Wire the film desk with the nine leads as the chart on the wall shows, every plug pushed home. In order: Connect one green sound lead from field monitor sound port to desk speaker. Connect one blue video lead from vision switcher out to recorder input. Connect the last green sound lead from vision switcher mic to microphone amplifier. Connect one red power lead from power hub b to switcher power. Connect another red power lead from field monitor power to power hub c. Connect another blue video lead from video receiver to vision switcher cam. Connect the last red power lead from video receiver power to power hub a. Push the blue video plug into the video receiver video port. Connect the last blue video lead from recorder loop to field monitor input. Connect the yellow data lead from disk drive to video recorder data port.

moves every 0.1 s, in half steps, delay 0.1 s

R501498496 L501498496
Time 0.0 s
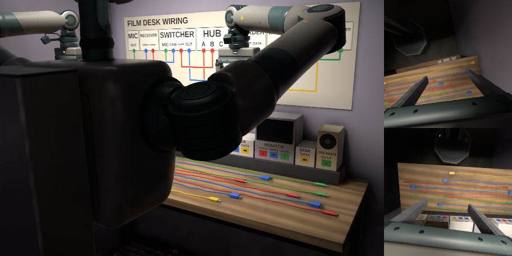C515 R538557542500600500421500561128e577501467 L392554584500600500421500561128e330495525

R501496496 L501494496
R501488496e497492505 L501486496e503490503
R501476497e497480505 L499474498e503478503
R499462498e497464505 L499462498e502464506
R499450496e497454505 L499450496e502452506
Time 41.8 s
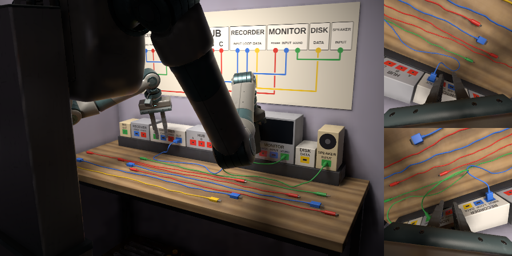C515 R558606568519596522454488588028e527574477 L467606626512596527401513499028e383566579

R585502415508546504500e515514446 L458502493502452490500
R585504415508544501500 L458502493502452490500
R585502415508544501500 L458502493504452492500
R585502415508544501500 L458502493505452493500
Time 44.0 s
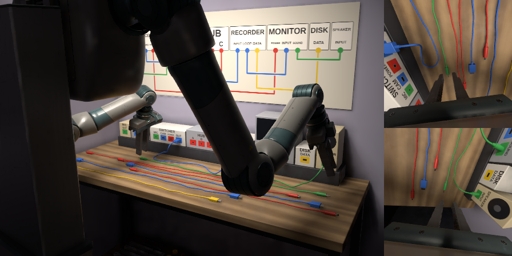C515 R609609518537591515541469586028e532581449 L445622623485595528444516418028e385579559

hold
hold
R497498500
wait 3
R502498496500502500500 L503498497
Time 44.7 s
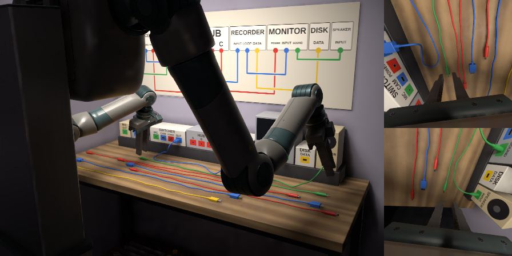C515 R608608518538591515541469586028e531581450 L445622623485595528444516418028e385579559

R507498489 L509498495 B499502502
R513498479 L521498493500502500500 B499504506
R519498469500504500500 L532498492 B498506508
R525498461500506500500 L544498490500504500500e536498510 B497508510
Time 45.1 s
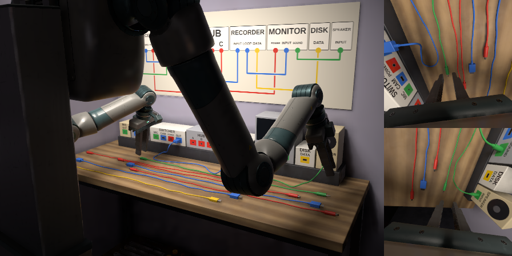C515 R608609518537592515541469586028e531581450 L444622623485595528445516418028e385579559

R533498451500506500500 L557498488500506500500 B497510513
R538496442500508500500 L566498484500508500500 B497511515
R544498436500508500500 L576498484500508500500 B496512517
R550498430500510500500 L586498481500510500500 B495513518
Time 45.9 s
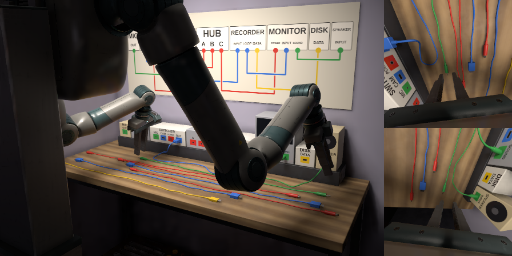C515 R607609520537592515540470586028e528580453 L443622624485595528446515417028e384579560

R556498420500510500500 L596498479500512500500e571490507 B495514520
R553496423500510500500 L591498479500510500500e570488504 B495514519
R554496426500510500500 L588498480499510498500 B495513518
R549496433500510500500 L581498481501510497500 B496512516
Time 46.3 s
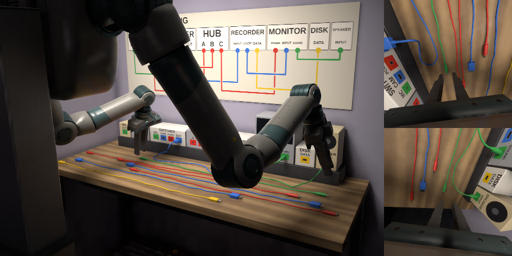C515 R607609519537592515540470586028e526578454 L443622624484595528445515418028e383577560

R543496437502508499500 L571496483502508499500 B497510515
R537498446499508498500 L563498486502506499500 B497509513
R529498456499506498500 L553496488500506500500 B497508510
R523496466 L537498490 B498506507
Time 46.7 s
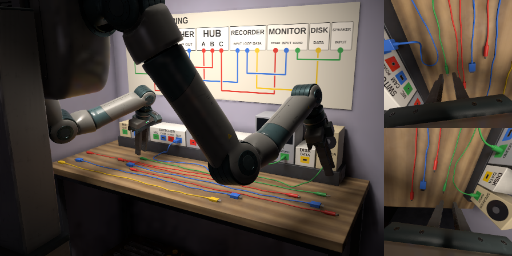C515 R608609519537592515541469586028e524577455 L444622624485595528445515418028e384576560

R515496477500504500500 L526498494 B499503505
R507498487
R504500494
L501498497
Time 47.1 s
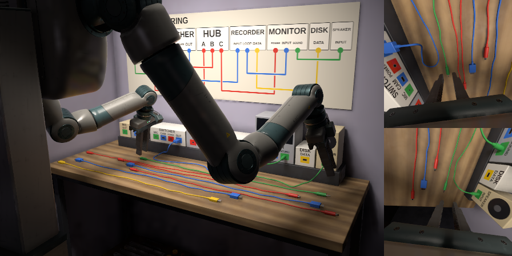C515 R609609518537592514542470586028e524576455 L445622623485595528445515418028e385575559

hold
hold
hold
hold
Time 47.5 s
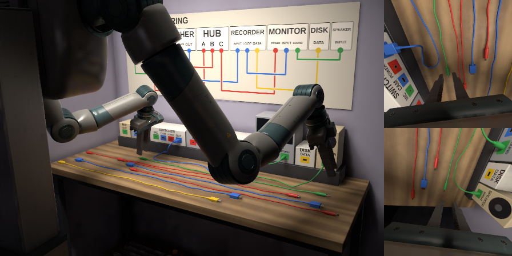C515 R609609517537592514542470586028e524576455 L445622623485595528445515418028e385575559

hold
R499500503498504501492 L497488499504500498492
R498504505496510502500 L497478499506500495500
R497522508486514507500 L494460501512500492500
R496540506475516512500 L492452502513500489500
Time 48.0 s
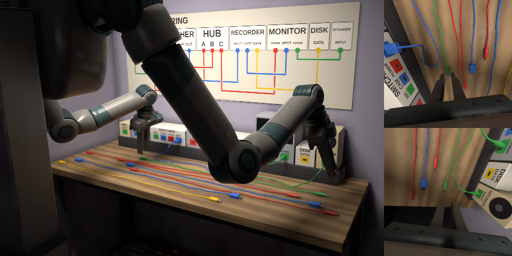C515 R609609518537592513544471585020e524576456 L445621623486595529445517418020e384575559

R496554504469512518500 L491480500504500496500
R496556502465508520500 L493520499495500503500
R497546499470504517500 L497540499488500508500
R498532496479502512500 L499536498490500507500
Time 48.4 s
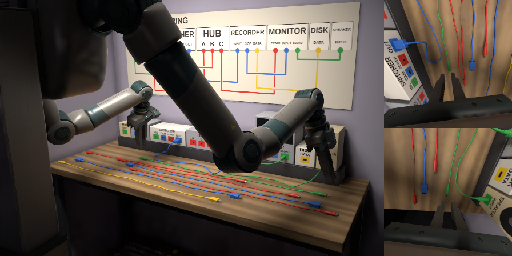C515 R609618519529596495552489585020e528572466 L444617623489594532446521419020e382576558

R496516497487500506500
L496508496
R495498498
hold
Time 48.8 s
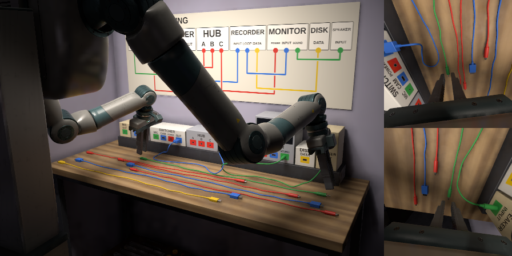C515 R609622519523596485553500585020e531570471 L445622623486595528445516418020e384576558

hold
hold
hold
hold
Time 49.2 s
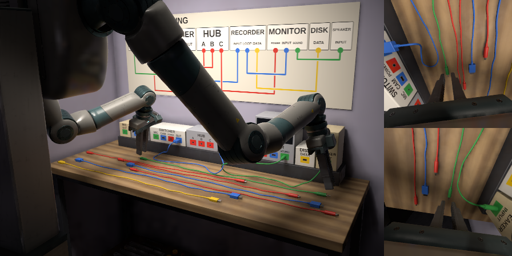C515 R609622519523596485553500585020e531570471 L444622623486595528445516418020e384576558

hold
R496494500 L497498499
hold
R497496499
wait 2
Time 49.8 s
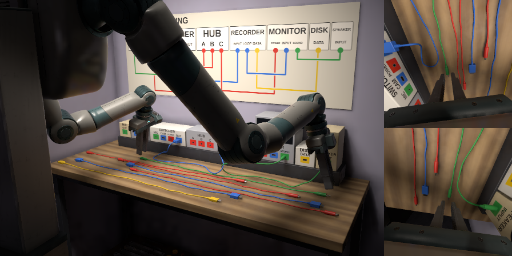C515 R609622519524596485553500585020e531570471 L444622623486595528445516418020e384576558

R489498505 L500502500496500502500
R477500512500502500500 L503506501491500504500
R465510520 L505514502485498510500
R464522522500504500500 L508520503479496512500
R472530516 L505524502481496512500
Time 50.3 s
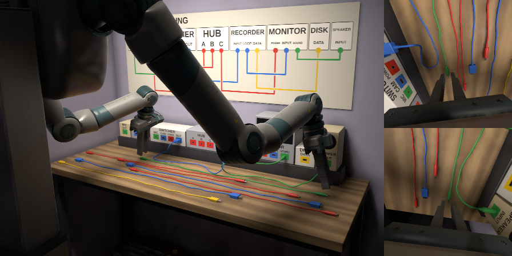C515 R606623520523596485553500585020e529571472 L445624623483596524445511417020e387574560

R484534508 L504526500487498509500
R492530502 L501526497
R496524497 L498524496
hold
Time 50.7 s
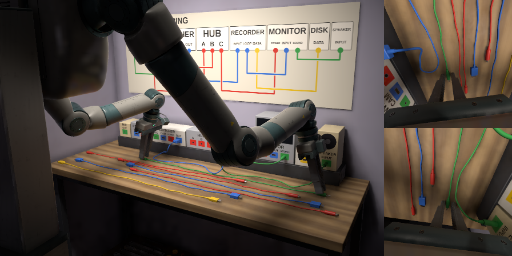C515 R603629523523596485554500584020e526572474 L446628624477596515446500416020e394570563

R497504499
hold
L498500501
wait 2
R497498499500500500480 L497500499500500500480
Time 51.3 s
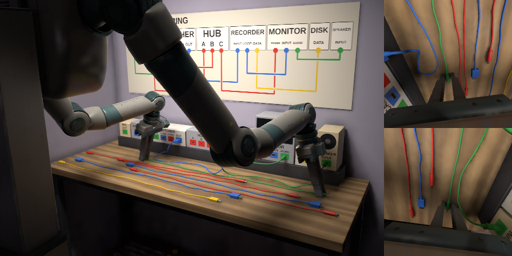C515 R603631522523596485554500584020e526572474 L446630624477596515446500416019e394570562

Le500494509
L497500499
hold
R497490499504500498500 L497492499503500496500
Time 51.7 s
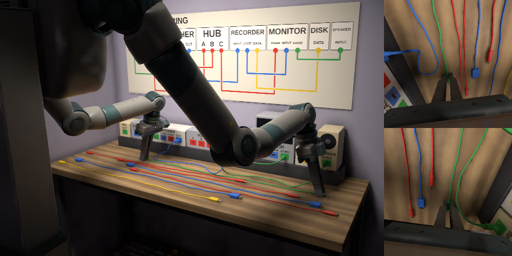C515 R603631523523596485554500584010e526572474 L446630624476596515446500416010e393570563

R496474500507500496500 L499476498506500495500
R495448503513500491500 L501450497513500491500
R493422504521500488500 L503422496521500488500
R479410517526496485500e480518465 L501410502524504486500
